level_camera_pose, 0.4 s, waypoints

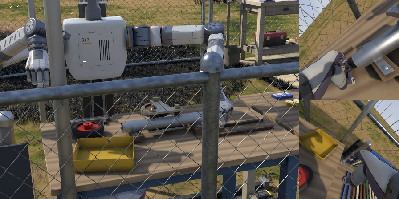R -377 429 1442, 0 100 0, 17 0 -99, 48, tips 15 15 124, 24 78 125, 6 79 125, -10 40 66, -21 39 60. L 258 648 1589, 0 100 0, -30 0 95, 10, tips 18 -29 106, 18 -65 108, 6 -43 69, -10 -41 61, -21 -40 54. Base. Camera 651, -1 31 95, 100 2 0
R406607611500600500517500401048t500500500i500500500m500500500r500500500l500500500 L565662647500600500470500595010t500500500i500500500m500500500r500500500l500500500 B500500500

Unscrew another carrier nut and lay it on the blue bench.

R406607611500600500517500402049l501500500 L564654647500600500470500595010m500499505r500500503l500501504
